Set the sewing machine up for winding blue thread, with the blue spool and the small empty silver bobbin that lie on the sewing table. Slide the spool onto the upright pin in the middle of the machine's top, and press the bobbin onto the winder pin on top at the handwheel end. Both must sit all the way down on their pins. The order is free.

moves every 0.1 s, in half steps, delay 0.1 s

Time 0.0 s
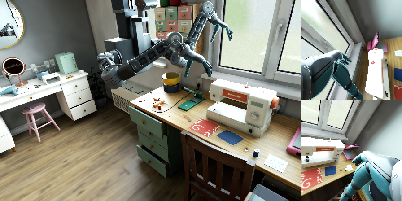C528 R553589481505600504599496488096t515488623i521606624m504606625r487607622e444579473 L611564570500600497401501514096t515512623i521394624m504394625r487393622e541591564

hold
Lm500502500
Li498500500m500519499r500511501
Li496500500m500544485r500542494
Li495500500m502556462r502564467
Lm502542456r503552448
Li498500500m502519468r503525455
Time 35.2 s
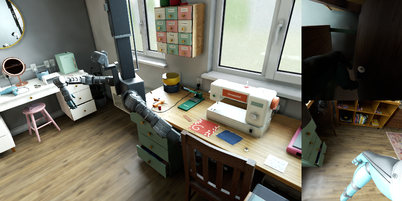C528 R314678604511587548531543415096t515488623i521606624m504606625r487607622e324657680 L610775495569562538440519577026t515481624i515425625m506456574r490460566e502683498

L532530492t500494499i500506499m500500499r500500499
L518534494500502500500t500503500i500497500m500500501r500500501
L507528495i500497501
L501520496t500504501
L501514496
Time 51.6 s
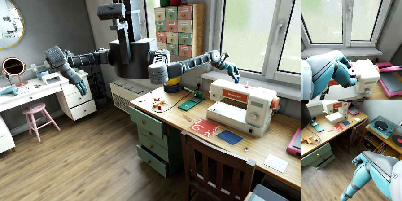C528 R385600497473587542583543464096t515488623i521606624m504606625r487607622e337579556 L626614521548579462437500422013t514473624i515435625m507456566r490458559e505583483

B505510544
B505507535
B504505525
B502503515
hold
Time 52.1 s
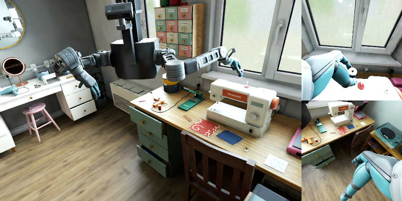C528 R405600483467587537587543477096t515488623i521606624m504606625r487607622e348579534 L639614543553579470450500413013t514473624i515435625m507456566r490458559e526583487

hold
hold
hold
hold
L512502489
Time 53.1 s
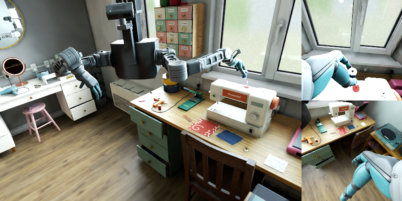C528 R406601482466587537588543478096t515488623i521606624m504606625r487607622e349579532 L646616539553579470451500413013t514473624i515435625m507456566r490458559e529584488

L514514486t499495499i501506499
L506510492
hold
hold
L500500500
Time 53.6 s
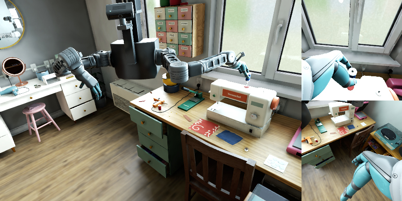C528 R406601482466587537588543478096t515488623i521606624m504606625r487607622e349579532 L649619535553579470451500413013t513473624i515435626m507456566r490458559e530586488

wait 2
L500502500
L503506500
L503510500
L500512500t502495499
L500512500
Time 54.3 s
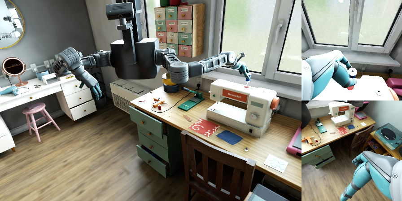C528 R406601482466587537588543478096t515488623i521606624m504606625r487607622e349579532 L649620535553579470451500413013t513473624i515435626m507456566r490458559e530586488

L500510500
L500510500
L500510500
L500510500
L500510500
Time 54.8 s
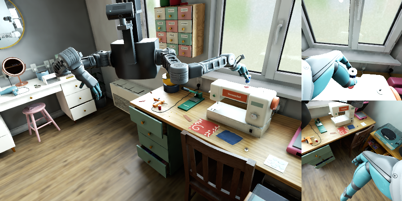C528 R406601482466587537588543478096t515488623i521606624m504606625r487607622e349579532 L649623535553579470451500413013t514473624i515435626m507456566r490458559e530587488

L500512500
L500512500
L500510500
L501510498
L501512498
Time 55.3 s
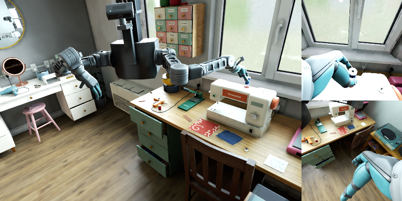C528 R406601482466587537588543478096t515488623i521606624m504606625r487607622e349579532 L649626535553579470451500413013t514473624i515435626m507456566r490458559e530589488

L500512500
L502510501
L502510501
L501510498
L501510498
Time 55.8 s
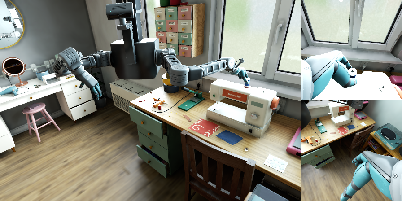C528 R406601482466587537588543478096t515488623i521606624m504606625r487607622e349579532 L649629535553579470451500413013t514473624i515435626m507456566r490458559e530590488

L500510500
L502512501
L502512501
L500498500t500492498i501506498
Lm500500499r500499499
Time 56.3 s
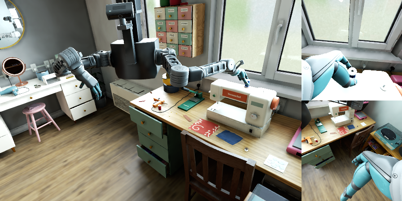C528 R406600482466587537588543478096t515488623i521606624m504606625r487607622e349579532 L649631535553579470451500413013t515473624i515436625m507456566r490458559e530591488

Lt500492498i501507498
hold
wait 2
L500502500t501495499i501506499
L500506500m500500501r500501501
L500506500
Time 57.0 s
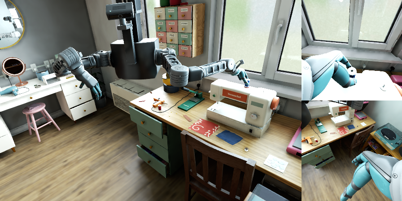C528 R406601482466587537588543478096t515488623i521606624m504606625r487607622e349579532 L649631535553579470451500413012t514472624i516435625m507456565r490457558e530591488

L500504500i500506499
L500504500
Lt500494499
Lt500492499i501507498
Lt500491498i501509497m500500499r500499499
Lt500493498i501507498
L500502500t500498500i500502500r500500499
L500498500t500501500i500499500m500500501r500501501
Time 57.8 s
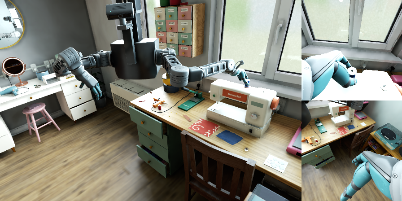C528 R406601482466587537588543478096t515488623i521606624m504606625r487607622e349579532 L649631535553579470451500413012t514472624i515436625m507456565r490457558e530591488

L497484500t500503500i500496500m500500501
L497470500t500505500i500495500
L496462502t501508500i500492500m500501503r500501503
L496460499t501505500i500494500m499500506r500501505
L492458491t501502500i500497500r500501506
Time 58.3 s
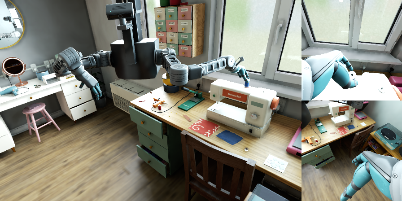C528 R406601482466587537588543478096t515488623i521606624m504606625r487607622e349579532 L649625535553579470451500413022t515479624i515429626m507456567r490459560e530589488

L488456477m500500505
L479468447502502501500
L471484415502506501500m500500502r500500501
L467494398503508503500r500500501
L468496397505510504500
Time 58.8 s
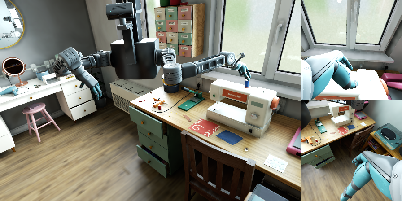C528 R406601482466587537588543478096t515488623i521606624m504606625r487607622e349579532 L643617522552580469449500414023t515479624i515427626m506456573r490460565e521586488

L468500397503514505500m500500501
L468504397503516505500e457524506
L468520400505516504500e468560510
L470538406506516505500e479596516
L473560419505516507500e488610524
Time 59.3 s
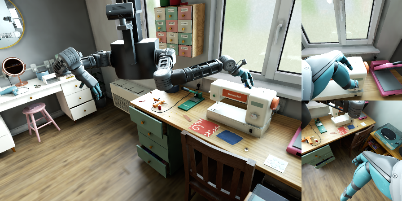C528 R406600482466587537588543478096t515488623i521606624m504606625r487607622e349579532 L634620495545583467438502421023t515479624i515427626m506456574r490460566e508595489

L476576431503516505500e495610532
L480588445503518505500e500610541
L484596456503518505500e508610550
L490602468505518507500e515608558
L493604477506518505500e521604566
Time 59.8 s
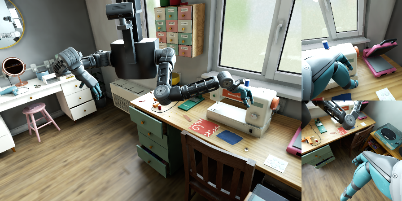C528 R406600482466587537588543478096t515488623i521606624m504606625r487607622e349579532 L628642479535587465427502432023t515479624i515427626m506456574r490460566e507624499

L495604481505518504500e523598573
L493606484503516505500e528590579
L493608484503516505500e533582583
L493606484503514505500e531566576
L494606485503514505500e530550568
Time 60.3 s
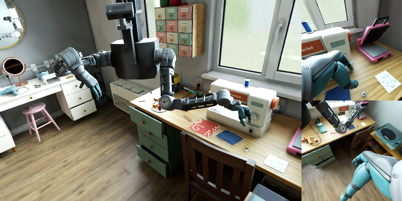C528 R406601482466587537588543478096t515488623i521606624m504606625r487607622e349579532 L626671474526590465418501443023t515479624i515427626m506456574r490460566e514649518

L495606483503512503500e523534552
L501604480502508501500e519518531
L505598475
L509578476
L509556482
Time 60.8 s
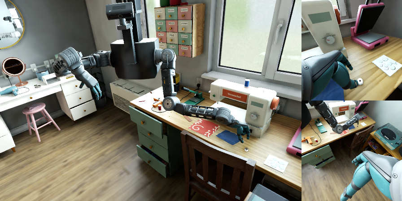C528 R406600482466587537588543478096t515488623i521606624m504606625r487607622e349579533 L625698469521591465414500449023t515479624i515427626m506456574r490460566e521657529

L507532488
L503518493
hold
hold
hold
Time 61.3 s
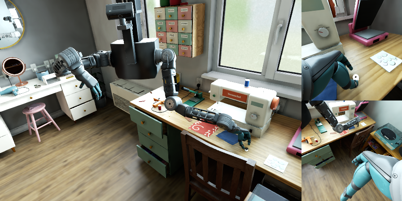C528 R406601482466587537588543478096t515488623i521606624m504606625r487607622e349579533 L626705467521591465414500449023t515479624i515427626m506456574r490460566e524656529

hold
L500500500
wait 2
L501502498t500497500i500503500
L501506496t500493499i500507499m500500498r500500498
L501508496t500498500i500503500m500500499r499500500
L501508496t500494499i500506499m500500499r500500499
L501510496t500501500i500499500m500500501r500500501
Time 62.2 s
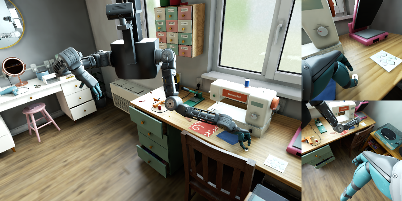C528 R406601482466587537588543478096t515488623i521606624m504606625r487607622e349579532 L626706466521591465414500449017t515475624i515431625m506456573r490460565e524656529

L501510493
L501510496
L500510497
L500510500
L500510500
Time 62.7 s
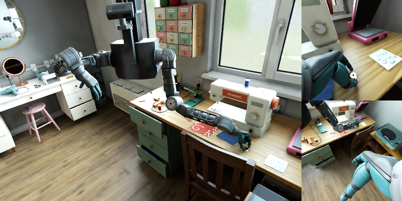C528 R406601482466587537588543478096t515488623i521606624m504606625r487607622e349579532 L627709465521591465414500449017t515476624i516431625m506456574r490460566e526656528

L500510500
L500510500
L500500500
Lt500500501
hold
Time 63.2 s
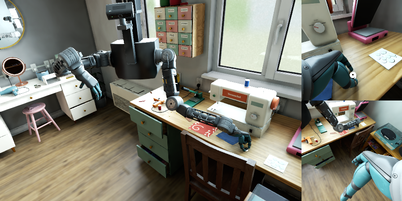C528 R406601482466587537588543478096t515488623i521606624m504606625r487607622e349579532 L627709465521591465414500449018t516476624i516431625m506456574r490460566e526656529

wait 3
Lt500494500i500504500
L499500502
hold
Lt500495499i500504500
Lt500495499
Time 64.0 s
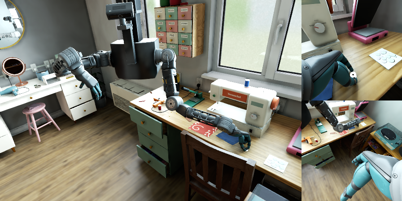C528 R406601482466587537588543478096t515488623i521606624m504606625r487607622e349579532 L626709465521591465414500449011t516471625i516434625m506456574r490460566e526656529

Lt500495500i500504500
Lt500498499i500502499
Lt500491497i501510497m500500498r500500498
Lt501483494i502518494m500500497r500500497
Lt502480493i503520493m500500497
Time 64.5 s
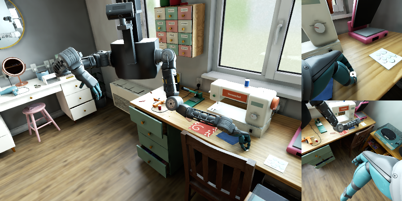C528 R406601482466587537588543478096t515488623i521606624m504606625r487607622e349579532 L627709465521591465414500449007t515468624i516437625m506456574r490460565e526656529

L500492500m500500497r500500497
L500476500t502480493m500500497r500500497
L500452500m500500497
L500428500m500500497r500500497
L502410504
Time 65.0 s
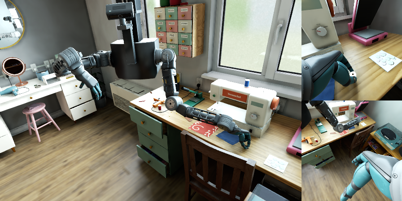C528 R406601482466587537588543478096t515488623i521606624m504606625r487607622e349579532 L627704465521591465414500449005t515467624i515438625m507456569r490460561e525656528

L504400508502496501500m500500497r500499497
L506394512502494501500
L509392515500492500500m500500497r500499498
L510394516500490500500
L510394516500490500500
